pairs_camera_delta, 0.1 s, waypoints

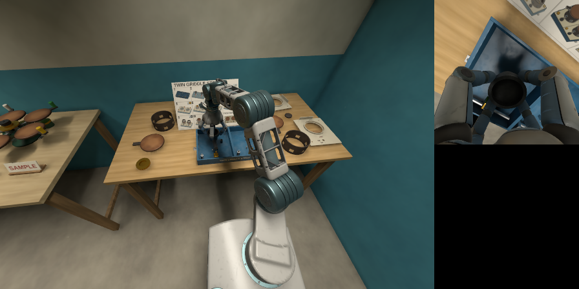R -24 -70 867, -1 65 76, 100 5 -3, 65, tips 0 -41 157, 43 0 157, 0 43 157, -41 0 157. Base. Head 0 49. Camera 713, 0 -65 -76

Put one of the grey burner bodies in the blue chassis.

position x=+4 y=+11 z=+15 rotation rx=+0.1 ry=+2.7 rz=+2.8 grip=-15 thumb thumb_x=+0 thumb_y=+20 thumb_z=-6 index index_x=-31 index_y=+0 index_z=-12 middle middle_x=+0 middle_y=-31 middle_z=-12 ring ring_x=+29 ring_y=+0 ring_z=-11 | base forward=+0 left=+0 turn_left=+0.0
